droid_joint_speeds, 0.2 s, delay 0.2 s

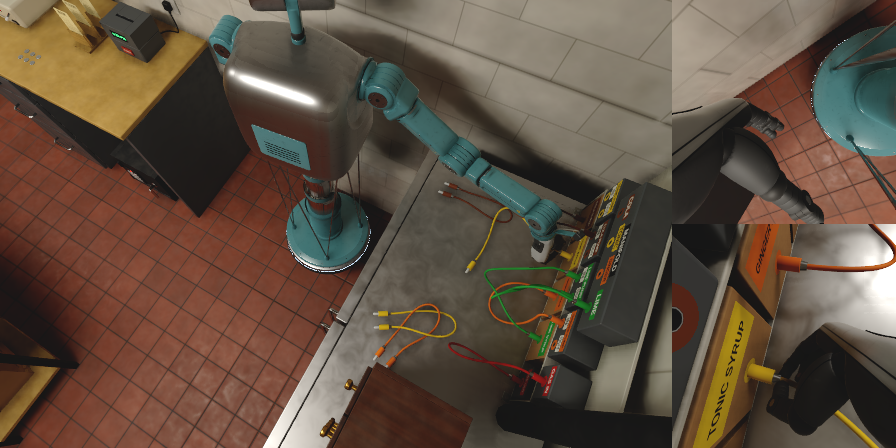R joints 0 52 122 55 -15 -79 97, -89 -866 1103, 49 -63 -61, -69 15 -71, 0, tips 18 35 105, 19 52 108, 6 44 71. L joints 6 6 -33 24 18 -38 25, 93 230 657, -75 -4 -66, -65 -16 75, 96, tips 15 12 123, 21 -106 124, 4 -106 125. Torso joints 526. Base. Camera -699 -467 2282, 33 20 -92, 41 -91 -5

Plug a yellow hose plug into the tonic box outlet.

[-0.16, 0.19, 0.11, -0.37, -0.03, 0.14, 0.07, 1.00, 0.004, 0.009, -0.009, 0.005, -0.009, -0.008, 0.000, 0.000, -0.005, -0.02, 0.01, -0.01, 0.05, -0.02, -0.03, 0.04, 0.00, 0.000, 0.000, 0.000, 0.000, 0.000, 0.000, 0.000, 0.000, 0.000, 0.000, 0.000, 0.002, 0.00]
